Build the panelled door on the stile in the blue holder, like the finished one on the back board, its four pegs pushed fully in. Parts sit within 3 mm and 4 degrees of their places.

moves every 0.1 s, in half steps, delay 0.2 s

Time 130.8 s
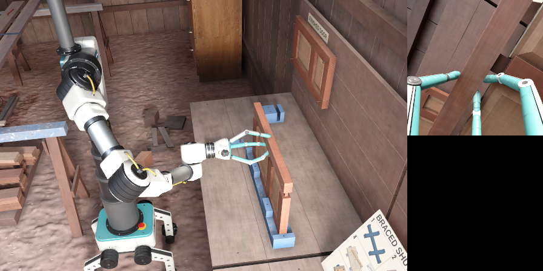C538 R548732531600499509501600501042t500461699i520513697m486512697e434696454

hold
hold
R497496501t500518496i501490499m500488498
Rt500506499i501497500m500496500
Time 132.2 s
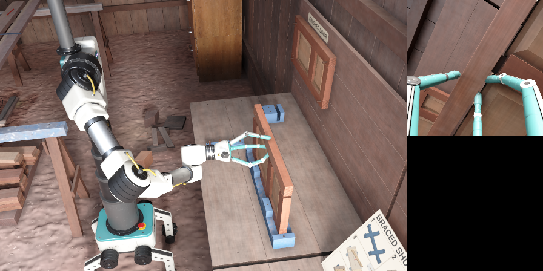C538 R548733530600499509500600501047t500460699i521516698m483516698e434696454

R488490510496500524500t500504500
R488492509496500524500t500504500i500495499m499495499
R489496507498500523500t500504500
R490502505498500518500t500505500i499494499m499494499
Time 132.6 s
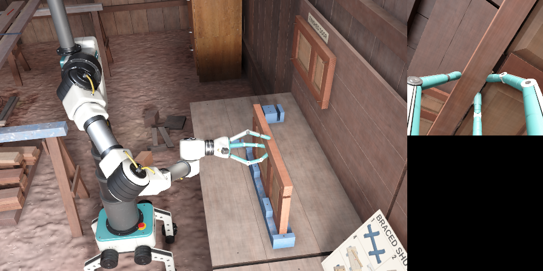C538 R547733531599512509488599499049t500462699i525517698m482517698e434692452

R492508506499500515500i498493499m500493499
R494510504499500510500t500506499i497494499
R497508503t500506499m501494499
R497506503i496495499m501494499
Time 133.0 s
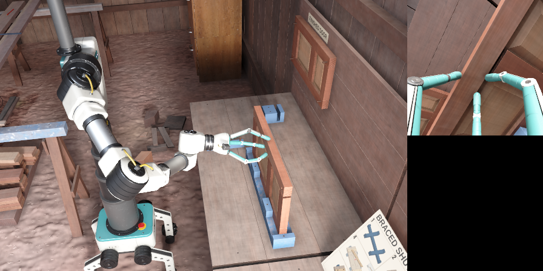C538 R546735532597523509477597499048t500462700i525515698m481515698e434690451

R497504503499500502500t500507499i496495499
Ri495495498m502494499
hold
Rt500508498i495495498
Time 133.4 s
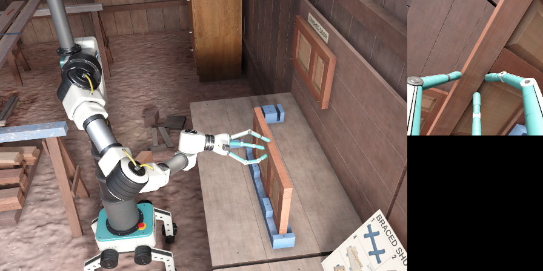C538 R546736532597524509476597498047t500462699i525514698m481515698e434690451

hold
Ri495495499m503494499
Rt500509499
Rm503493499
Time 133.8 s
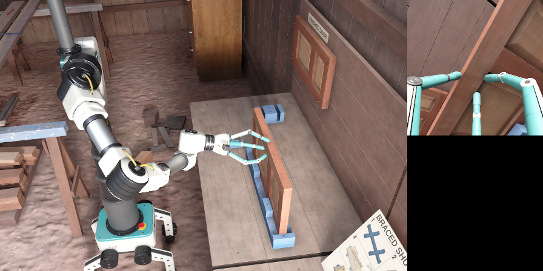C538 R546736532597525509475597498046t500462699i523515698m481515698e434690451

hold
Rt500510499
Ri496495498m504493498
hold
Rt500511499
hold
Ri500499500m504491497
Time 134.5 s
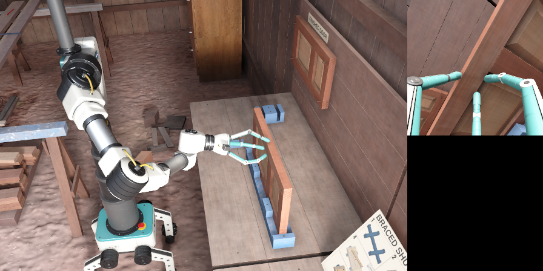C538 R546736532597525509475597498043t500463699i520512696m482516698e435690451

Ri503503501
Ri503504502m505490497
R497500501i504505502
Rt500510498
Ri503503501m505490497
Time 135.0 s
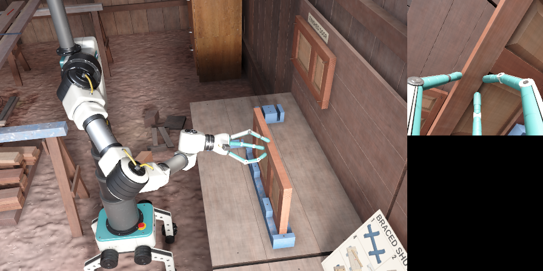C538 R546736532597524508476597498044t500464699i521513697m482516698e435690451

Rm505489496
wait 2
Rt500511498i502500500
Rm506488496
Ri501499500
R495496502i499499500m506488497
R477482500
R454468503499498504500t500505500i501499502m499491501
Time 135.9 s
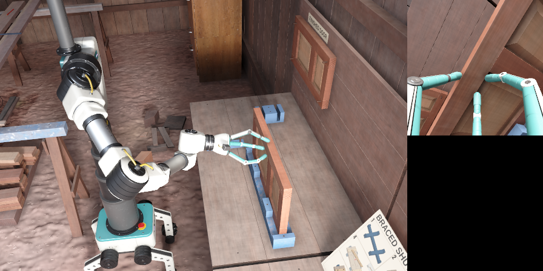C538 R546736532597525509476597498046t500463699i524515698m482516697e434690451

R431464520497494514500t500500501i497496502m502492502
R419468548496490522500t500497501i492494501m500493501
R419494573495488532500i491495500m503500501
R425514592493486538500t500509499i495497498m507497498e530494517
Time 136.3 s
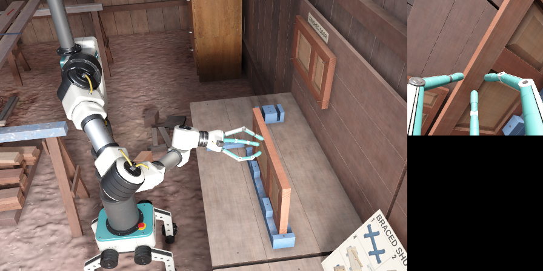C538 R536732534595531511469595496040t500464700i521512700m482509699e431687448

R432528601490486539500t500503500i499499500m502500500e548502532
R437534605490484541500t500506500i499499500e560504545
R441540606490484541500t500508500m498501501e567508556
R445542606487484542500t500512500
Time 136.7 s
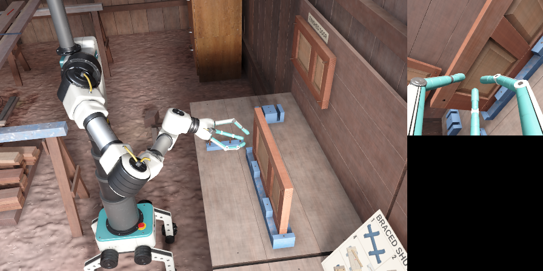C538 R524737551584552516450586489031t500469699i516509699m486509699e439688454

R448542604487486542500t500501500i498499500m502498500
R450544603485486541500t500506498i489494497m511494497
R451544601485486541500t500503500i501500500m500501500
R454546598485484541500i504502501
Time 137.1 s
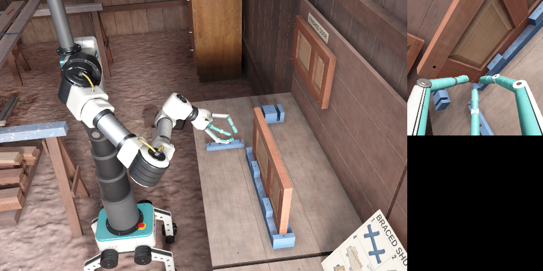C538 R514747569567572518432570478019t500478699i511507698m489506699e452689466

R457548597485484541500t500498501i505503501m495503501
R459548596483484541500t500501501i502501501m498501501
R459552596483486541500t500502500
R460552594483486541500m499500500
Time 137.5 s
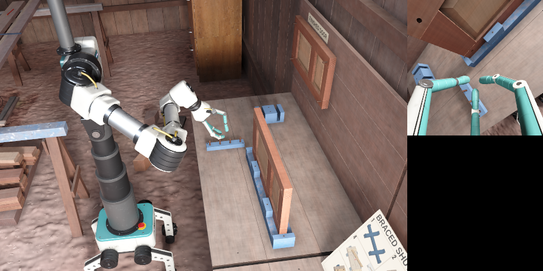C538 R505756585546587516420549465022t500480700i514508699m486509699e464690483

R461556592483486541500
R463560591484486539500
R467566586482486538500
R472570577483488536500
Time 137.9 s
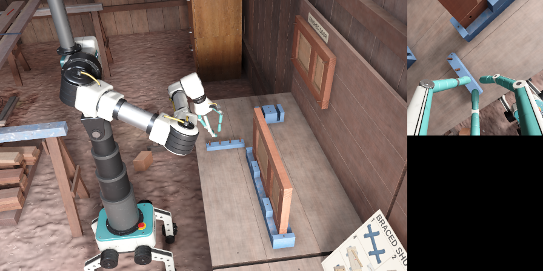C538 R497767601523597510414525455022t500483699i515508700m485509699e472691503

R479572558485490531500
R487568538489492524500
R492548516495494515500
R496524505
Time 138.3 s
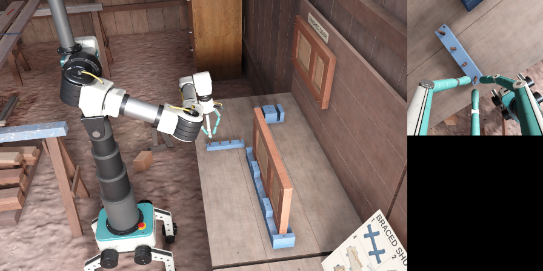C538 R492780611503600501415503448022t500483699i515508700m485509699e474694521

hold
hold
hold
hold
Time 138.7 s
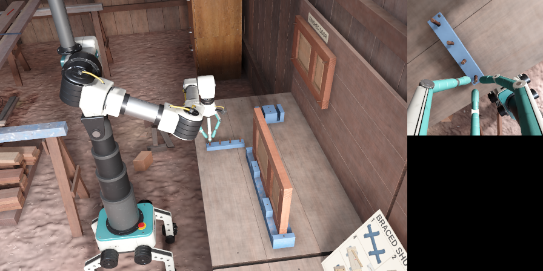C538 R492783611500600500416500446022t500483699i515508700m485509699e474695522

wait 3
R500500500
hold
hold
R497498501
hold
hold
R497516501
R497534501
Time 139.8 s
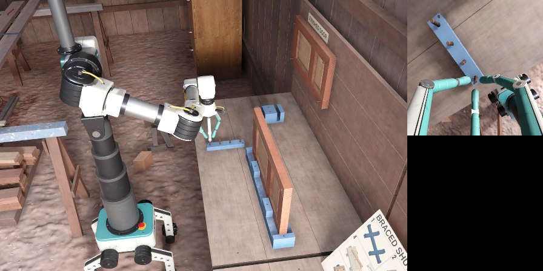C538 R492783611500600500416500446022t500483699i515508700m485509699e474695522

R496534501
hold
R497508503
R497508503
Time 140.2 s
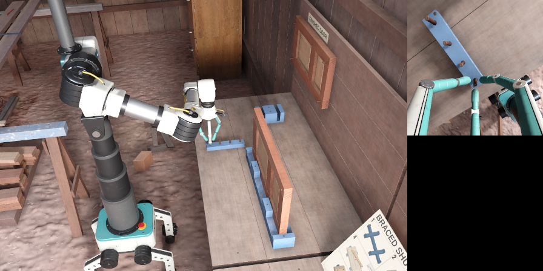C538 R492788611500600500416500446022t500483699i515508700m485509699e473698523

hold
hold
hold
Rt500502500i497499500m502499500
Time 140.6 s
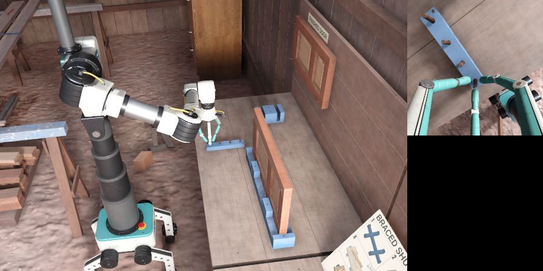C538 R492789611500600500416500446022t500483699i515508700m485509699e472698523

Rt500505500i495498500m504498500
Ri495498500
Rt500505500i496497500m504498500
Rt500505500i496497500m504498500
Rt500505500i496497500m504498500
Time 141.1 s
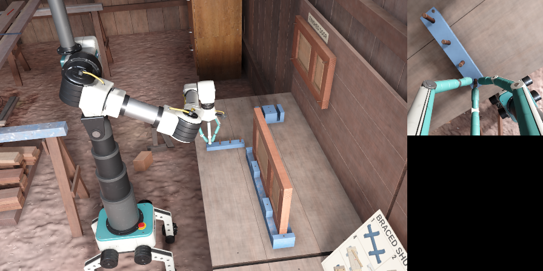C538 R492789611500600500416500446012t500487699i510506700m489507699e472698523

Rt500505500i495497500m504498500
Rt500502499i497498498m502498499
Rt500505498i492495496m508495497
Rt500509496i487493494m513492494
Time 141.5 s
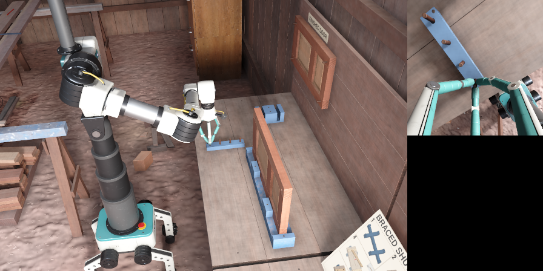C538 R492789611500600500416500446005t500492700i507504700m491505700e473698523

Rt500511496i486493494m514492494
Rt500510496
hold
hold
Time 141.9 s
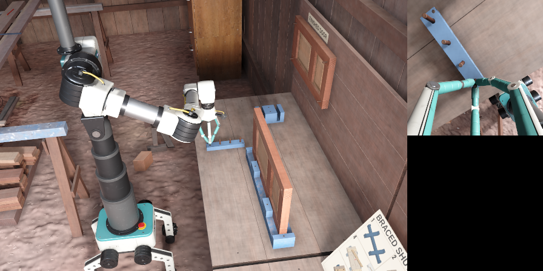C538 R492789611500600500416500446003t500493699i507504699m492505699e473698523

R497470501
R498442499501502498500
R501426492508506488500
R502434484516510478500
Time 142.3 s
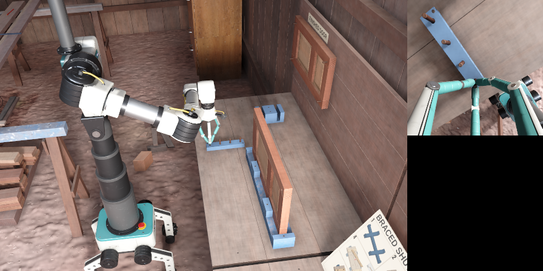C538 R492787611500600500416501446003t500493699i507504699m492505699e473697522

R509452469523512470500
R514468460525512465500
R516486455526514463500
R519496454524514462500
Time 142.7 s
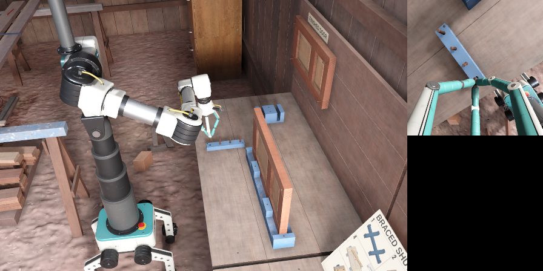C538 R494777608513599510414517452003t500493699i507504699m492505699e472695509

R519506454522514461500
R521510454521514459500
R520514456521514459500
R519516458519514458500
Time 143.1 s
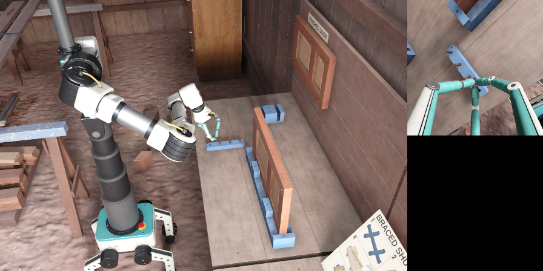C538 R499776601536591521417542463003t500493699i507504699m492505699e464701494

R521518459517514457500
R523520459516516455500
R524520462514516454500
R524520464512516453500
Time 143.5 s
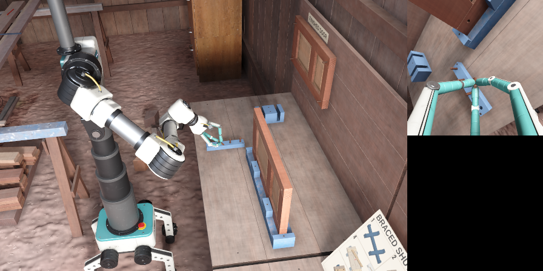C538 R505778594559576527427564476003t500493699i507504699m492505699e454710485

R525520466511514453500
R526522469510514455500
R527522472510514455500t500508497i486494494m514492493
R528520474508514454500e472538518
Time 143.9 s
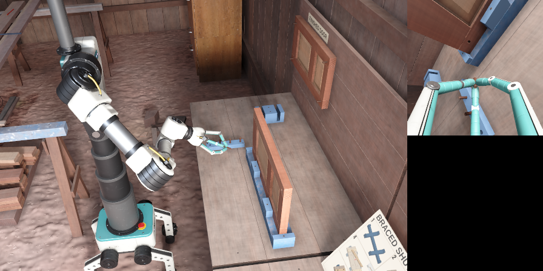C538 R511780587579556525446583488003t500493699i507504699m492505699e445718482

R532520475506514453500e479538529
R535520479506514453500e486536540
R540518483506514453500e490538552
R543516488504514453500
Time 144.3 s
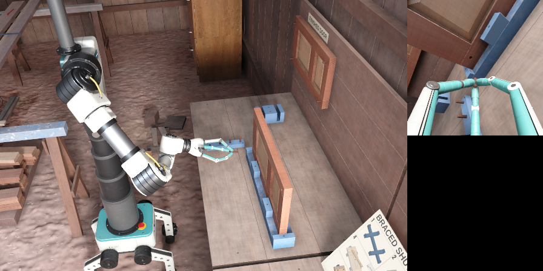C538 R517783581593531519469595495003t500493699i506504699m493505699e441725487

R548512496504512459500
R551508501503508469500
R539502503500506481500
hold
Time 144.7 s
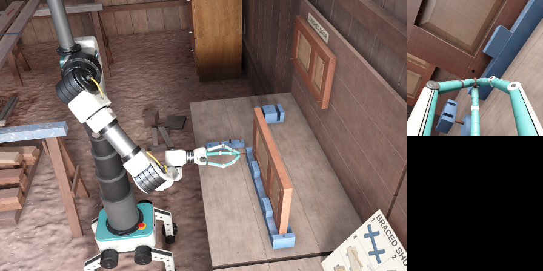C538 R525784579599505513495600500003t500493699i506504699m493505699e440731498

R506498502
R500498500500500500500
hold
hold
